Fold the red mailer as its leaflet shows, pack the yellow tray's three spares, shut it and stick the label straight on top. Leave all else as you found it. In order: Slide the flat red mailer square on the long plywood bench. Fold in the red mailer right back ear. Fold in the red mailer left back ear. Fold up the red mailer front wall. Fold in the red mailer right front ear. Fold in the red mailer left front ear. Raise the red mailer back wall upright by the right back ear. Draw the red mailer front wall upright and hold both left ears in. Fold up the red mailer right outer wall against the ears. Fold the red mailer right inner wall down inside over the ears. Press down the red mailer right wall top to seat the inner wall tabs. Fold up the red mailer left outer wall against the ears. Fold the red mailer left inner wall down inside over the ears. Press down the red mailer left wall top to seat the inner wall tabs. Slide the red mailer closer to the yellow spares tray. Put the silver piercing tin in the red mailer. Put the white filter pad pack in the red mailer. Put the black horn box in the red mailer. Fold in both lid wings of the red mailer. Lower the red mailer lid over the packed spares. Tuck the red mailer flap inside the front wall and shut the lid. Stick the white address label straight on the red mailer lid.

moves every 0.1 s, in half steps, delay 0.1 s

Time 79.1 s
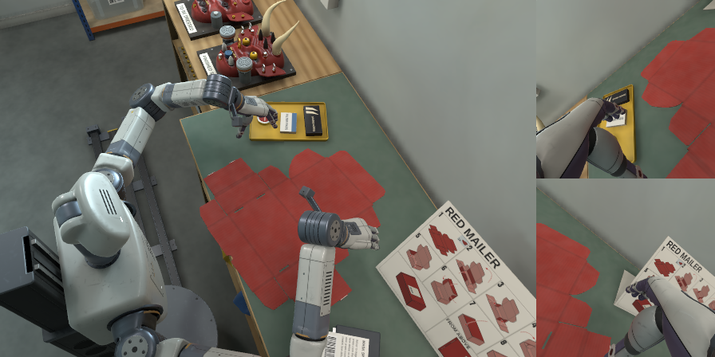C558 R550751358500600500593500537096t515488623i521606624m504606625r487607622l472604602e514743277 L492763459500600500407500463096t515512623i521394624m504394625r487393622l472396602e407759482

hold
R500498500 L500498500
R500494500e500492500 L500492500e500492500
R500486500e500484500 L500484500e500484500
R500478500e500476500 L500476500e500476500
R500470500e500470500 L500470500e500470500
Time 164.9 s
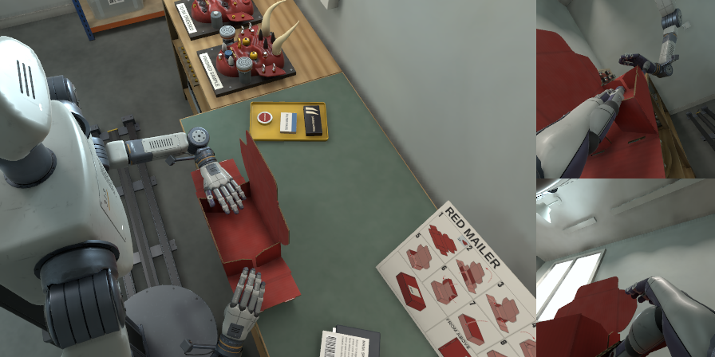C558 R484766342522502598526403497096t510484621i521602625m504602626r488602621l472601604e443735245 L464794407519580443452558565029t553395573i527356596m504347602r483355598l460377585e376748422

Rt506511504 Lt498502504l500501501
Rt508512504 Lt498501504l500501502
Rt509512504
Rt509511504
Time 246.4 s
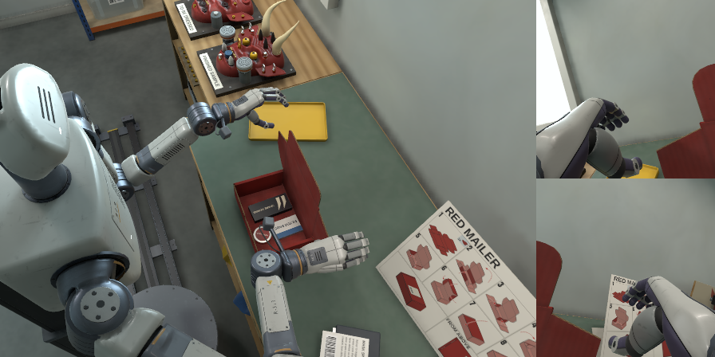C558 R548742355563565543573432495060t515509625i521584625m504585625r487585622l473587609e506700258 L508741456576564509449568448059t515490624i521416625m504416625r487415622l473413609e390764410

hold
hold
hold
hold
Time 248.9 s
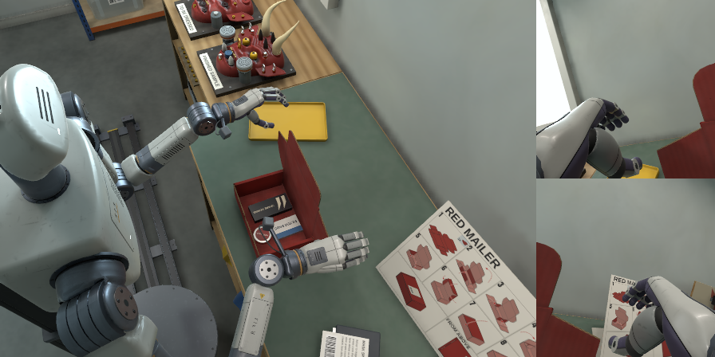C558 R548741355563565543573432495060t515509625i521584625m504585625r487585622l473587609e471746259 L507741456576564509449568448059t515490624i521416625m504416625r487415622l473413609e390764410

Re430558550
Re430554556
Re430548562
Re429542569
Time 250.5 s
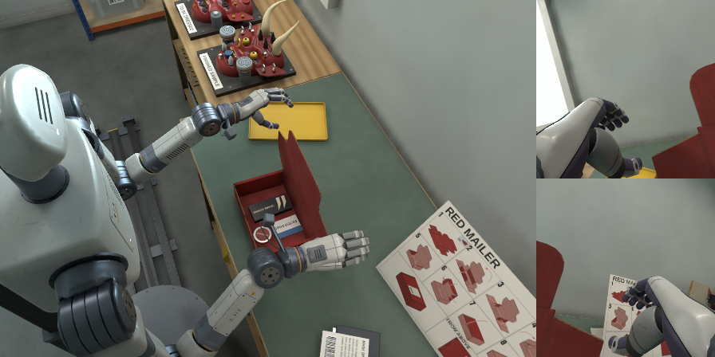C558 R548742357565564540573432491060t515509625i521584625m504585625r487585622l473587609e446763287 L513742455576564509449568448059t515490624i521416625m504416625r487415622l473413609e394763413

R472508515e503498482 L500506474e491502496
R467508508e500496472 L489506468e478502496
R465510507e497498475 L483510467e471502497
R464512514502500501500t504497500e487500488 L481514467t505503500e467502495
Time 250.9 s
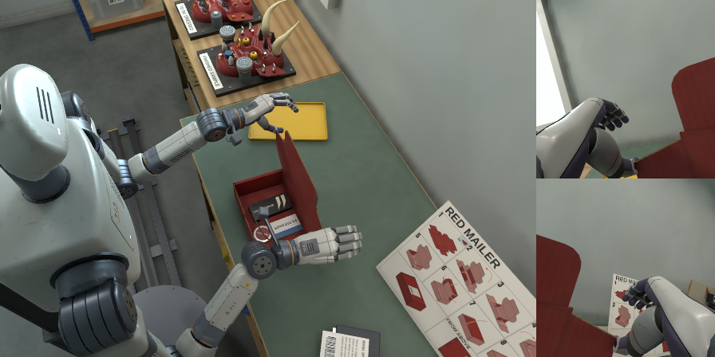C558 R543743360566564539572431491057t511512624i521584625m504585625r487585622l473587609e446762282 L513743450576564510449569448056t509488624i521416625m504416625r487415622l473413609e391763413

R467512517t507495500e480504501 L483516463t509505501e469502492
R468514521502498501500t511493501e483502500 L486514460t512507501e472500489
R466514525502496501500t513492501e485502500 L489516457497502501500t515508501e473500491
R471512525502494501500t510493500 L490514460498504499500t512506501e475498498
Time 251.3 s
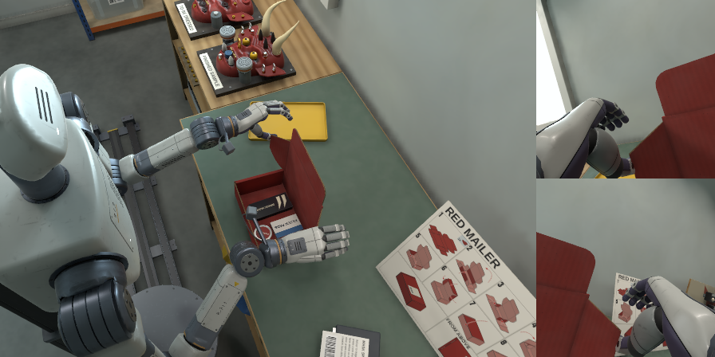C558 R536745363565564540572432492058t513511624i521584625m504585625r487585622l473587609e443763281 L509745444576564509448569449058t513489624i521416625m504416625r487415622l473413609e384763414

R474514526499492502500 L493516458499508502500t508505500e477498504
R477516530499488504500 L497516460499510502500t504503500e483496506
R481516531499486504500t502499500 L502516462499514504500e490496515
R487514532499484504500t501500500 L508518464499516504500t500500501e494494526
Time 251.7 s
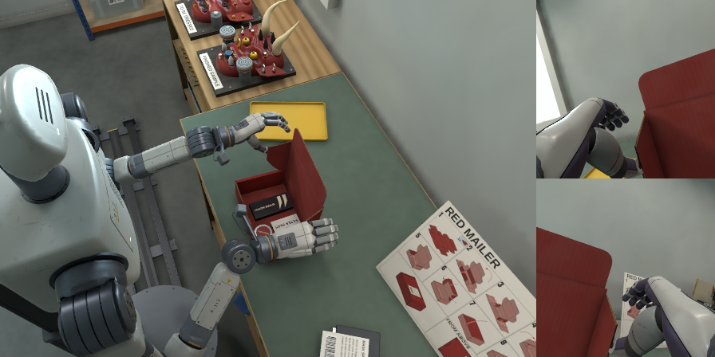C558 R531748368561566544574433497063t519506624i521584625m504585625r487585622l473587609e443763280 L508748435576565504444568452063t520494624i521416625m504416625r487415622l473413609e380762416

R491514533499482502500t500501500 L514516465499520504500t499500500e498492538
R494514532499482502500t500501500 L515514467499520502500t499500500e501490539
R496510522t500501500 L510510480e502492527
R499504508500496500500 L505504493500504500500t501500500e501496509
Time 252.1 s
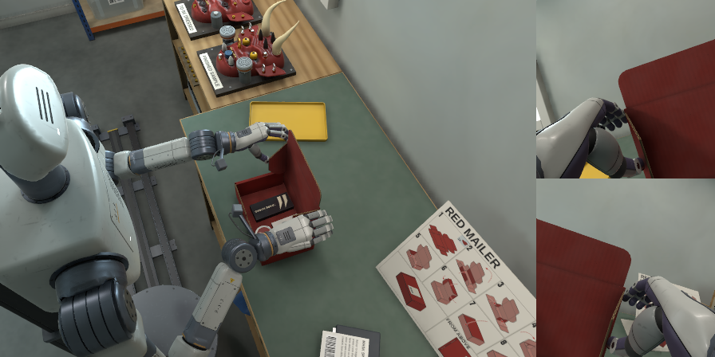C558 R529751374555567550575434507061t517508624i521584625m504585625r487585622l473587609e447762279 L510751428574567494437566460061t517492625i521416625m504416625r487415622l473413609e380761423

Rt500500501 Lt500499500
L501500498
Lt500499500i501501501
hold
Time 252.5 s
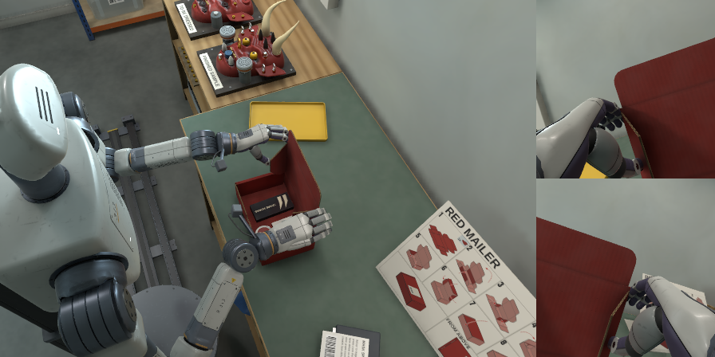C558 R528751375554567551575434508061t515508625i521584625m504585625r487585622l473587609e447761278 L510751428574567494437566460061t515492624i520415625m504416625r487415622l473413609e380760423

Rt500507500i500496500m500498500r500494500l500495500 Lt501499500m500501500r500501500l500501500
R496502499503492493500t501515499i500492500m500496500 L494502498500508494500t500496500r500506500l500506500
R489504496509482484500t501518498i500491499m500495499 L486506498503518482500t501492500i500505500m500502500
R483508495513474479500t502515497i500491499m500494499r500502500l500502500 L479508498504526474500t501488500i500507500m500502500
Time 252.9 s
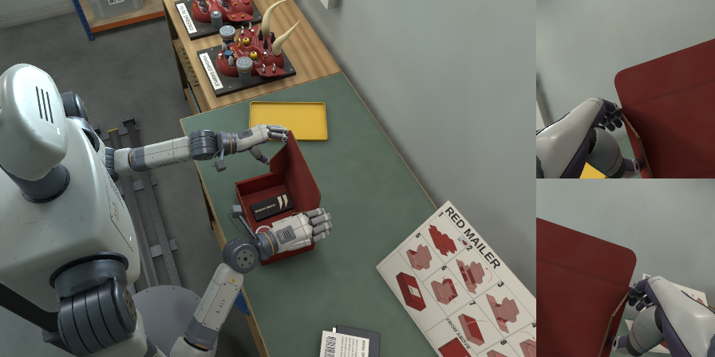C558 R528751375554564554572431509050t514516625i520581625m504582625r487580622l473582609e445761275 L509751428576565491437568462060t514491624i520414626m504417625r487418622l473417609e377759427

R478510496515470478500t502506499i501496500m500497500 L477510497502530473500
R478512496515468478500t502501500m500499500 L478512496502532473500t502490499i501508500m500504500r500503500l500503500
R480514496513466477500t502496501i501499501m500500501r500499500l500498500 L481514494502532475500i501507499m500505500r500504500l500504500
R479516498513466479500t502491501i501502500m500502500l500499500 L481516493503532475500t502495499l500503500
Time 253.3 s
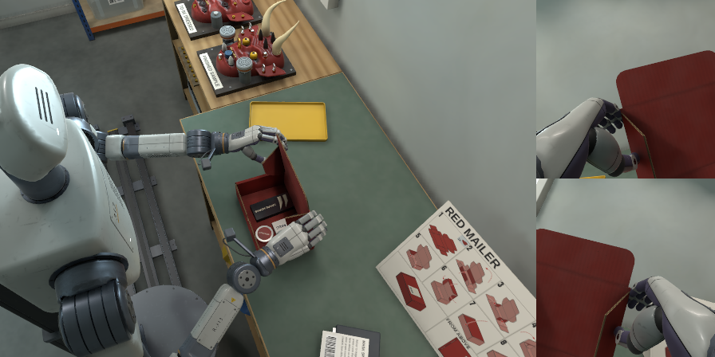C558 R524752374550550571558420515039t513524623i520578625m504578625r487582622l473584609e437761270 L505753427583550475445580476046t514481624i520420626m504420625r487422622l473421609e370751439

R478518496510466480500t502493501i501500500m500499500r500496500l500496500 L480516492505534476500t502500500i501503500m500501500r500500499l500499500
R478520496508466480500t503492501i501501500m500501500r500499500l500499500 L481516493506536479500t501504500i501499500m500499500r500497500l500496500
R481520494506464481500i501499500m500500501r500499500l500499500 L482518491509536482500i501500500r500497500l500497500
R483520495503462482500t504496500 L484518491510538487500t502505500
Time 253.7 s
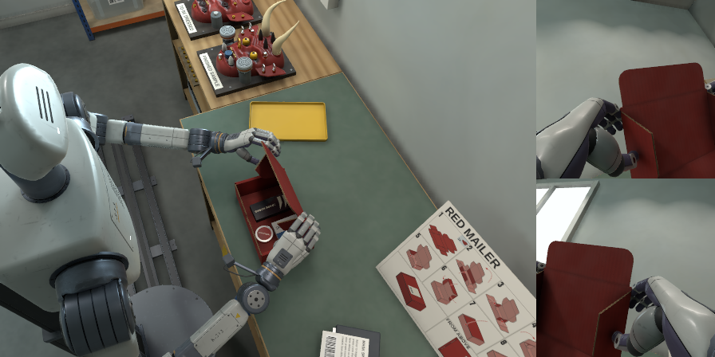C558 R519755373538539584542412522049t513515624i521580625m504579625r487580622l472581609e432762274 L501755425582538457454588491045t513482624i521421625m504422625r487422622l473420609e373744451

R484518496499462482500t503499500i501500500m500499500r500499500l500499500 L486518492511538489500t503503501i500501501
R486518497493462484500t502505500i500498500r500494500l500495500 L488518493514538493500t503502501
R486518498490464487500t501510500i499496500m500498500 L490518494517536496500
R487516499486464488500t501514499i499494500m500498500 L491518494520536499500
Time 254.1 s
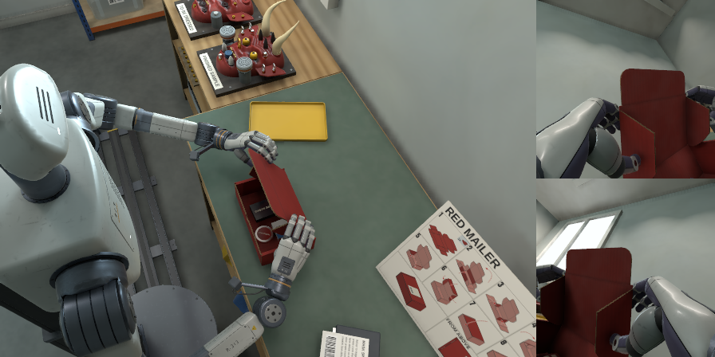C558 R515759372518538591524409533049t515514624i521579625m504578625r487576622l472578609e442760269 L498759423571538440461591511050t514486624i521421626m504422625r487421622l473419609e380738460

R489516500483464489500m500498499 L492516493521534502500t502500500
R491516501480466490500t501507499r500501500e567478479 L492516493522534504500
R490516503477470493500t501500500i500498500r500502500l500501500 L494516493522532509500t502501500i500501499m500499500r500499500l500499500
R492514503474472496500t500493501i500501500m500503501r500505500l500505500 L495514496523528513500
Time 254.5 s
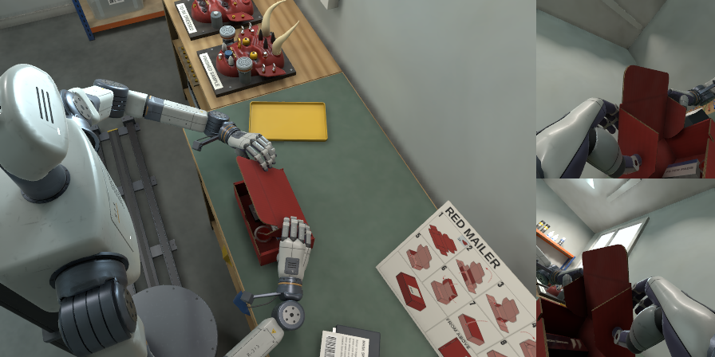C558 R512762372499548588507413548039t515522624i520577626m504576624r487574622l472576609e456755264 L495763421554548431464587533050t515486624i521421626m504422625r487421622l473419609e389732466

R494512500471472501500t500495501i501500500m500501501r500502500l500503500 L495510496520526519500t501501500i500499499m500498500r500498500l500498500
R497510497470476510500t500491500i501504500m500504501r500505500l500505500 L496508500516522526500
R500506494471482519500t501496500i501500500m499500500r500501500l500501500 L498504506511518532500t501501500i500498500m500498500r500498500l500498500
R503504493471486523500t501492500i500504500m500504500r500505500l500504500 L497502507509514536500i500498500r500498500l500498500
